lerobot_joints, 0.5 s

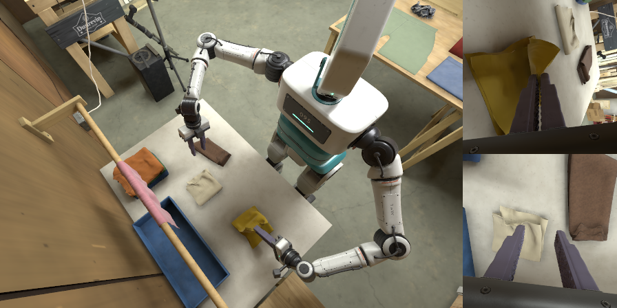R joints 88 68 -94 111 88 -71 -48, 459 -284 161, 17 18 -97, -99 0 -17, 44. L joints 38 53 -60 81 130 -56 -12, 469 155 66, 9 -87 -48, -11 -49 87, 4. Torso joints 398. Base. Camera 611 214 1152, -24 -35 -91, -78 62 -4
{"right_j1.pos": 88.3, "right_j2.pos": 67.9, "right_j3.pos": -93.7, "right_j4.pos": 111.4, "right_j5.pos": 88.1, "right_j6.pos": -71.3, "right_j7.pos": -47.5, "right_grip.pos": 34, "left_j1.pos": 37.9, "left_j2.pos": 53.2, "left_j3.pos": -60.0, "left_j4.pos": 81.0, "left_j5.pos": 130.5, "left_j6.pos": -55.5, "left_j7.pos": -12.1, "left_grip.pos": 3, "t1.pos": 398.4, "forward.pos": 0.0, "left.pos": 0.0, "turn_left.pos": 0.0}

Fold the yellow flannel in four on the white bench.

{"right_j1.pos": 88.3, "right_j2.pos": 67.8, "right_j3.pos": -93.7, "right_j4.pos": 111.4, "right_j5.pos": 88.1, "right_j6.pos": -71.3, "right_j7.pos": -47.5, "right_grip.pos": 34, "left_j1.pos": 33.6, "left_j2.pos": 48.3, "left_j3.pos": -55.3, "left_j4.pos": 66.8, "left_j5.pos": 138.7, "left_j6.pos": -66.0, "left_j7.pos": -26.0, "left_grip.pos": 2, "t1.pos": 398.4, "forward.pos": 0.0, "left.pos": 0.0, "turn_left.pos": 0.0}
